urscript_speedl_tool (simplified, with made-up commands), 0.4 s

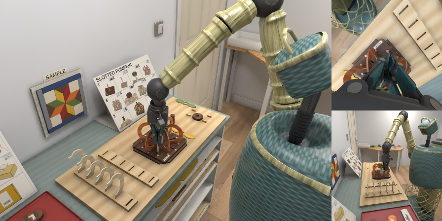R -21 677 832, 0 100 0, -100 0 9, 3. Camera 803, 1 54 84, 100 -2 0

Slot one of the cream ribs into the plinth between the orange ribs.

speedl(in_tool([-0.003, -0.001, 0.001, 0.00, 0.00, 0.00]), a=5)
rq_move(213)
